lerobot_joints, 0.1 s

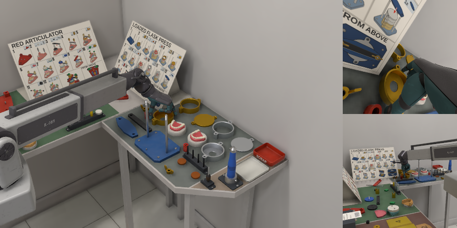R joints -22 79 231 -35 -60 56, 800 206 865, -4 -11 -99, 92 -40 1, 65, tips 15 -10 122, 16 103 119, 7 36 86, -9 31 78, -19 32 71. Torso joints 695. Base. Camera -88 -1186 2029, 45 68 -57, 83 -56 -1
{"j1.pos": -21.7, "j2.pos": 79.4, "j3.pos": 231.4, "j4.pos": -35.4, "j5.pos": -59.9, "j6.pos": 56.1, "grip.pos": 70, "thumb_x.pos": 14.9, "thumb_y.pos": -10.0, "thumb_z.pos": 122.0, "index_x.pos": 15.9, "index_y.pos": 103.2, "index_z.pos": 118.6, "middle_x.pos": 6.5, "middle_y.pos": 36.3, "middle_z.pos": 86.5, "ring_x.pos": -8.8, "ring_y.pos": 31.2, "ring_z.pos": 78.4, "little_x.pos": -18.6, "little_y.pos": 32.2, "little_z.pos": 70.8, "t1.pos": 694.9, "forward.pos": 0.0, "left.pos": 0.0, "turn_left.pos": 0.0}

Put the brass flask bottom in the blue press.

{"j1.pos": -21.7, "j2.pos": 79.4, "j3.pos": 231.3, "j4.pos": -35.4, "j5.pos": -59.9, "j6.pos": 56.1, "grip.pos": 61, "thumb_x.pos": 14.9, "thumb_y.pos": -3.0, "thumb_z.pos": 122.0, "index_x.pos": 14.9, "index_y.pos": 97.2, "index_z.pos": 120.6, "middle_x.pos": 6.6, "middle_y.pos": 36.3, "middle_z.pos": 86.4, "ring_x.pos": -8.8, "ring_y.pos": 30.8, "ring_z.pos": 78.5, "little_x.pos": -18.0, "little_y.pos": 32.5, "little_z.pos": 70.4, "t1.pos": 694.9, "forward.pos": 0.0, "left.pos": 0.0, "turn_left.pos": 0.0}
